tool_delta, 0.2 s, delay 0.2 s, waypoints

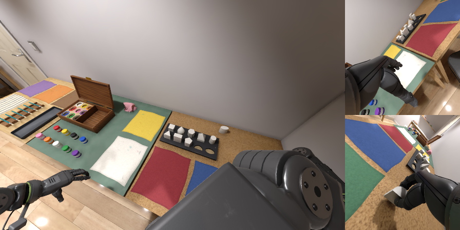R 464 655 225, 0 100 0, -94 0 35, 21, tips 13 21 104, 20 55 105, 5 55 105, -8 34 48, -18 34 43. L -389 533 107, 0 100 0, -60 0 -80, 81, tips 13 10 103, 18 -89 104, 3 -90 105, -11 -90 102, -24 -88 86. Base. Camera 1495, 0 72 69, 100 0 0

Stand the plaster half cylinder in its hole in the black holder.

R492535490500500529486t501515496i499494498m500493498r500501499l500500500 L500501500500499500500t500500500i500500500m500500500l500500500 B500499500
